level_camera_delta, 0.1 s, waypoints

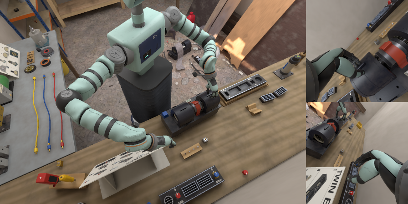R -6 677 206, 0 100 0, 98 0 17, 39, tips 13 13 104, 17 65 106, 3 65 106. L 280 790 545, -1 100 2, -46 -2 89, 16, tips 12 -25 105, 18 -54 105, 4 -54 105. Base. Camera 992, -7 84 54, 100 8 0

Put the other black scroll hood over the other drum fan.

R500500500500500500522t500486501i502516501m501512501 L500501500500500500501t500500500i500501500m499499501 B500500500
